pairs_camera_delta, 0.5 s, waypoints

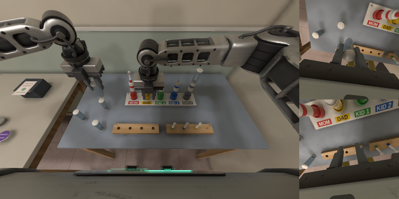R -3 -13 460, 0 58 82, 100 1 0, 32. L -220 -51 413, 0 58 81, 100 0 0, 29. Base. Head 0 54. Camera 536, 0 -58 -81

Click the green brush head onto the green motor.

R: position x=+119 y=+103 z=-19 rotation rx=-0.4 ry=+0.2 rz=-0.1 | L: position x=+117 y=-131 z=-4 rotation rx=+0.2 ry=+0.0 rz=+0.0 grip=-6 | base forward=+0 left=+0 turn_left=+0.0
